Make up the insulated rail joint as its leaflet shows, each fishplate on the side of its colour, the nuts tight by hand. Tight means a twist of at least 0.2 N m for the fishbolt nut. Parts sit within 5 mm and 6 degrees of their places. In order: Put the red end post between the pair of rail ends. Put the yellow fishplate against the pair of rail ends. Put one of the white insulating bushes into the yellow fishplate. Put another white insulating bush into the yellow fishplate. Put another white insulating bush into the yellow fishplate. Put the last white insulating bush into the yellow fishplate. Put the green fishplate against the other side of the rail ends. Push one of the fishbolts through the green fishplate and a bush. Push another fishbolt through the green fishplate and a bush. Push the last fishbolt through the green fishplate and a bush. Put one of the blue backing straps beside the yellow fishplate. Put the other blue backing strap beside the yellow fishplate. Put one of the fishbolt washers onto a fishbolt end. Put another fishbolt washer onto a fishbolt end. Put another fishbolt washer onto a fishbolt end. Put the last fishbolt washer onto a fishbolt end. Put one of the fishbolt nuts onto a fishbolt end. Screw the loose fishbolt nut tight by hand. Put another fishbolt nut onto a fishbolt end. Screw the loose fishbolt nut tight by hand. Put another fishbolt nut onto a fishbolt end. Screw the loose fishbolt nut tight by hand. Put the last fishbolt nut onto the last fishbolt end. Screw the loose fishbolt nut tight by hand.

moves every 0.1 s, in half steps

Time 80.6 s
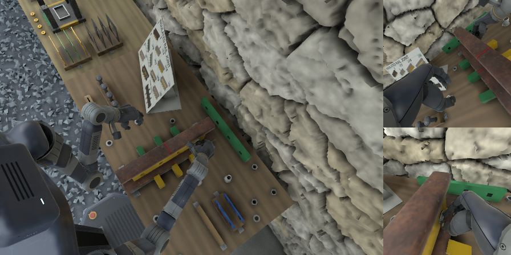C566 R530797362467579551584501554003t515531625i516555624m506544574r490540566l479539560e486763253 L456763369501600500417500444032t515477624i523430625m507429625r490460566l479461559e413771312

Rt501500500i497517504e529490489
Ri497518504e529490489
Ri497520504e529488491
Rt501501500i497521503e529486491
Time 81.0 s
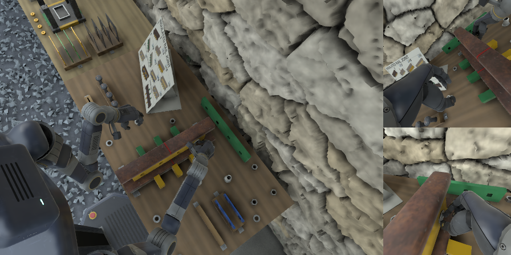C566 R530797362467579551584500554002t515532625i516555624m506544574r490540566l479539560e492761250 L456763369501600500417500444032t515477624i523430625m507429625r490460566l479461559e413771312

Ri497522503
Ri497522503e514494499
Rt502500500i497523503
Ri497523503
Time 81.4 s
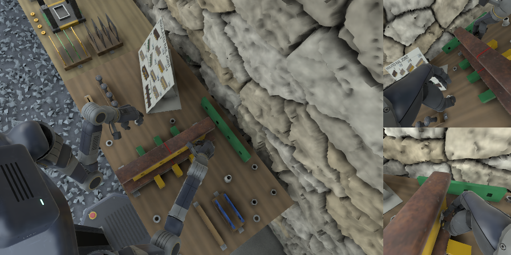C566 R530797362467579551584501554002t514533624i516557624m506544574r490540566l479539560e495760249 L456763369501600500417500444032t515477624i523430625m507429625r490460566l479461559e414771312

Ri497524503
R499502508t503499500i497525503
R504500502t503490500i497534502
R513492487t503481500i497543499
R518492462500502500500t502481499i500514498
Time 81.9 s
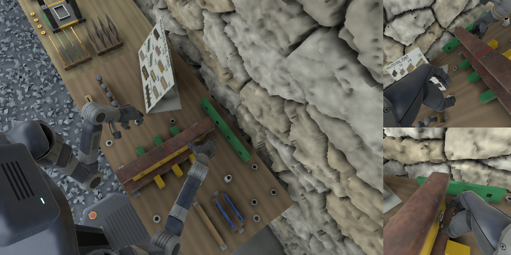C566 R532797361467579551584500554027t517525624i513589626m506544574r490540566l479539560e496760248 L456764370500600500417500444032t515477624i523430625m507429625r490460566l479461559e414771312

R517494430502508500500t499491500i501490500
R511500410502514500500t498500500i501482501
R501512407502518500500i501487500
R495520410502520502500t499503500
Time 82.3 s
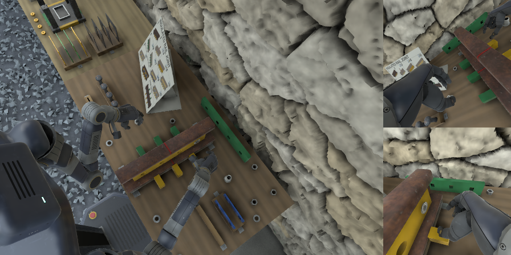C566 R535797344472579555589500546028t515517624i514577626m506544574r490540566l479539560e485767236 L456763369501600500417500444032t515477624i523430625m507429625r490460566l479461559e414771312

R493524412502520502500
R495524412502520502500
R493524410502520502500
R494522418502518500500
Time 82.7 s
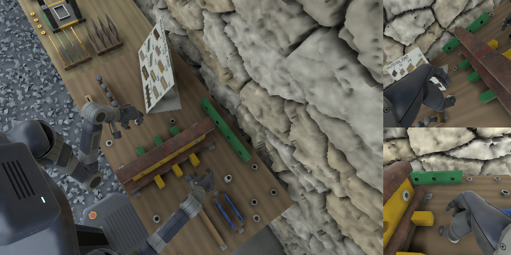C566 R534803324480577560595500531026t515518624i515576625m506544574r490540566l479539560e464772229 L456764370500600500417500444032t515477624i523430625m507429625r490460566l479461559e414771312

R496516438502514500500
R496510460500510502500
R498506482
R500502496500500500500
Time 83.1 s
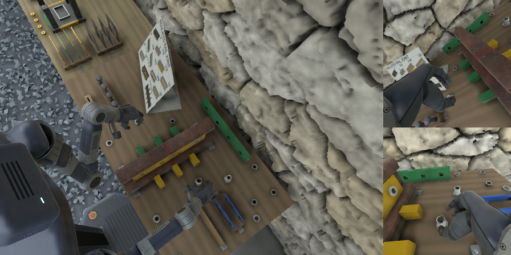C566 R533805315485577562597500523026t515518624i515576625m506544574r490540566l479539560e454772228 L456764369501600500417500444032t515477624i523430625m507429625r490460566l479461559e414771312

hold
hold
R495516507t500503500i500496500
R491534515
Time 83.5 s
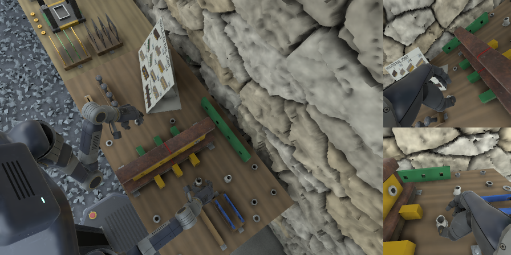C566 R533807315484577562597500524025t515519624i515575625m506544574r490540566l479539560e454772228 L456764369501600500417500444032t515477624i523430625m507429625r490460566l479461559e414771312

R492538517t500503500
R493534515t500504500i500495500
R495522509t500502500i500499500
Rt501506499i501493499m500500499r500500499l500500499
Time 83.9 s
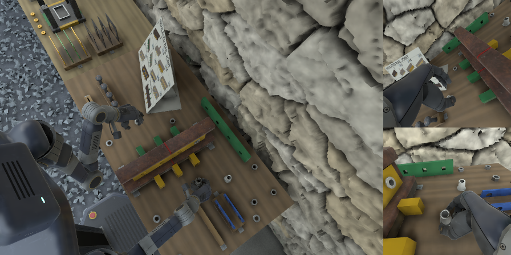C566 R532814319484577562597500524019t515522624i515570625m506544574r490540566l479539560e455772228 L456764370501600500417500444032t515477624i523430625m507429625r490460566l479461559e414771312

Rt500499500i500501500m500499500r500500501l501500500
Rr500500501l501500500
Rt499501501i499498501m500500501l500500501
Rt500504500i500496500
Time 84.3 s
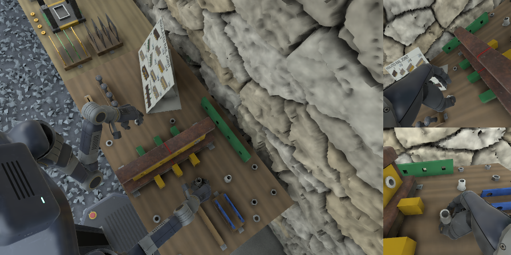C566 R532814319484577562597500524017t515524624i515569626m506543574r490540567l479539560e455772228 L456764369501600500417500444032t515477624i523430625m507429625r490460566l479461559e414771312

Rt500505500i500494500
Rt500505500i500494500r500500499
R498498500t500504500i500495500l500500499
Rt500502500i500496499
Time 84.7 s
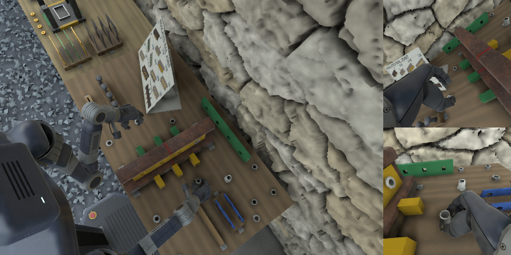C566 R532814319484577562597500524011t515527625i515564626m506544575r490540566l478539560e455772228 L456764369501600500417500444032t515477624i523430625m507429625r490460566l479461559e414771312

Rt501509498i502490497m500500497r500500498l500500498
Rt502516495i503485494r500500497l501500497
Rt502517494i503484494m500500497r500500497
Rt501519494i502483494m500500497r500500497l501501497
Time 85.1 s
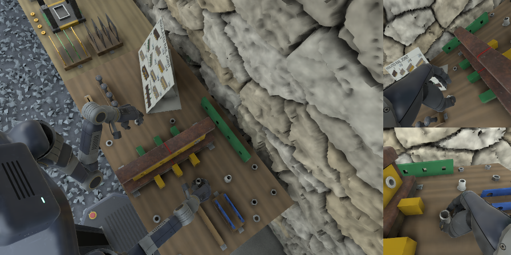C566 R532814319484577562597500524009t515528624i516563625m507544571r490540563l479539557e455772228 L456764369501600500417500444032t515477624i523430625m507429625r490460566l479461559e414771312

Rm500500497r500500497
Rm500500497r500500497l501501498
Rt502518495m500500497r500500497l500500498
R500496498
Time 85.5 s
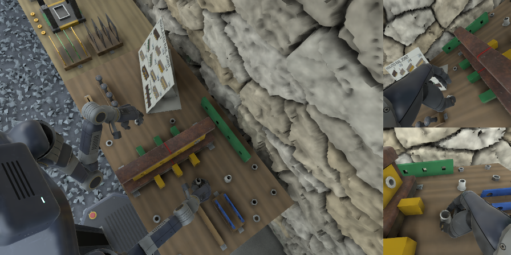C566 R532814319484577562597500524009t515529624i515563625m507544568r490540559l479540554e455772228 L456764369501600500417500444032t515477624i523430625m507429625r490460566l479461559e414771312

R498478496498500498500m500500497r500501497l500500498
R495460492493498495500
R486464485480490484500m500500497l500501498
R480476476467486475500
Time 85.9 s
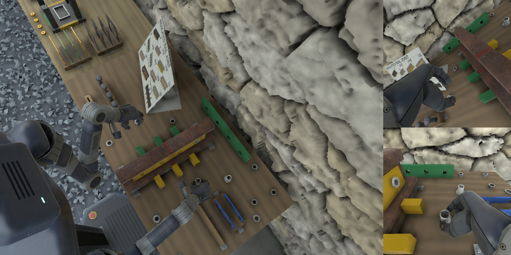C566 R530808316489584553596495529009t515529624i515563625m507544564r490541557l479541552e454772228 L456764369501600500417500444032t515477624i523430625m507429625r490460566l479461559e414771312

R475484470461484472500m500501498r499501499l500501499
R475488470459484470500
R475492470459484470500
R475494468459484470500r500502499l500501500
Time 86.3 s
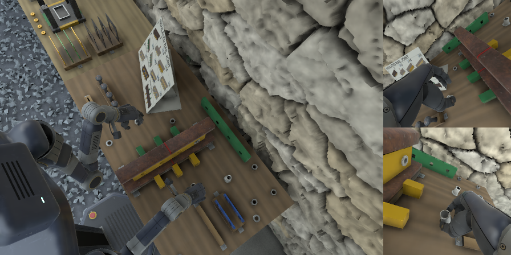C566 R526806309502596528590486541010t515529624i515563625m507545563r490542556l478541551e448772227 L456764369501600500417500444032t515477624i523430625m507429625r490460566l479461559e414771312

R475496468459484470500
R475500468459484470500
R475504468459484470500e467492493
R475504470459482470500
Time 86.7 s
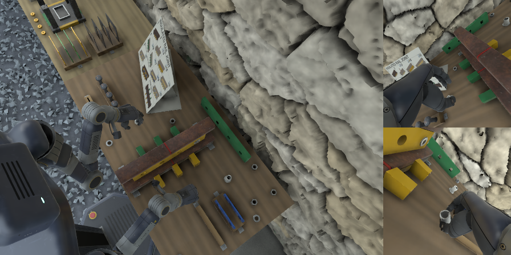C566 R521807301526596495579482559010t515529624i515563625m507545563r490543556l478542551e442770225 L456764369501600500417500444032t515477624i523430625m507429625r490460566l479461559e414771312

R475508468459484470500
R473512469461484470500
R475514468461484470500
R475516466459484470500
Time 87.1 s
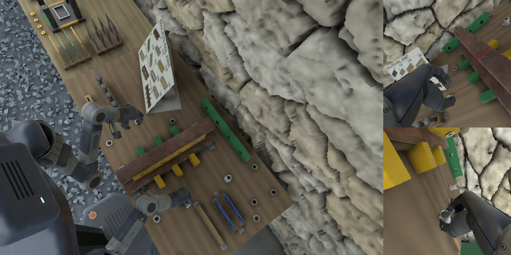C566 R516809293549582471567486573010t515529624i515563625m507545563r490543556l478542551e434768222 L456764370501600500417500444032t515477624i523430625m507429625r490460566l479461559e414771312

R475518466459484470500
R477520466459484470500
R477522466461484470500
R479522468463486474500
